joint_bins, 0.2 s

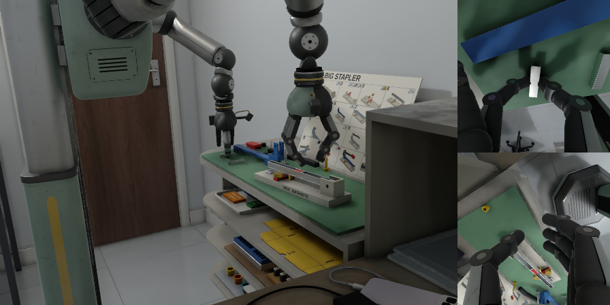R joints 118 51 -129 125 -67 5 -7, 425 -265 944, -1 0 -100, -97 23 1, 26, tips 0 -23 145, 23 21 147, 0 21 147, -23 21 147. L joints 93 64 -124 116 -62 -14 -141, 400 349 809, 1 3 -100, -19 -98 -3, 8, tips 0 15 145, 23 -96 135, 0 -11 146, -23 -95 135. Torso joints 755. Base. Camera 30 -1125 1203, 24 94 -25, 96 -26 -6

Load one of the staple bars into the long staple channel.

128 128 128 128 128 128 128 52 128 128 128 128 128 128 128 128 128 128 128 128 128 128 128 128 128 128 128 0 128 127 127 128 131 130 128 128 128 128 130 130 128 128 128 128
